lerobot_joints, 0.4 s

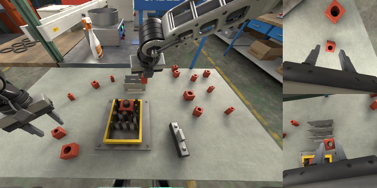R joints 122 14 -119 109 -96 59 88, 466 -12 149, 48 6 -88, 14 -99 0, 27. L joints 117 94 -122 134 -87 88 -96, 264 328 72, -9 -9 -99, -69 72 0, 53. Torso joints 409. Base. Head 0 49. Camera 118 0 420, 66 0 -75, 0 -100 0
{"right_j1.pos": 122.5, "right_j2.pos": 14.5, "right_j3.pos": -119.1, "right_j4.pos": 108.7, "right_j5.pos": -96.1, "right_j6.pos": 58.6, "right_j7.pos": 87.9, "right_grip.pos": 24, "left_j1.pos": 117.1, "left_j2.pos": 93.8, "left_j3.pos": -121.9, "left_j4.pos": 134.2, "left_j5.pos": -87.4, "left_j6.pos": 88.3, "left_j7.pos": -95.6, "left_grip.pos": 48, "t1.pos": 409.2, "forward.pos": 0.0, "left.pos": 0.0, "turn_left.pos": 0.0, "pan.pos": 0.1, "tilt.pos": 48.7}

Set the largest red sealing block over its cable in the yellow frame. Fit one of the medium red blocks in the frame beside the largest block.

{"right_j1.pos": 122.8, "right_j2.pos": -4.3, "right_j3.pos": -113.0, "right_j4.pos": 103.3, "right_j5.pos": -92.0, "right_j6.pos": 65.2, "right_j7.pos": 105.0, "right_grip.pos": 18, "left_j1.pos": 117.0, "left_j2.pos": 93.5, "left_j3.pos": -121.8, "left_j4.pos": 134.2, "left_j5.pos": -87.4, "left_j6.pos": 88.4, "left_j7.pos": -95.4, "left_grip.pos": 48, "t1.pos": 408.6, "forward.pos": -0.2, "left.pos": 0.0, "turn_left.pos": 0.0, "pan.pos": 0.1, "tilt.pos": 48.7}
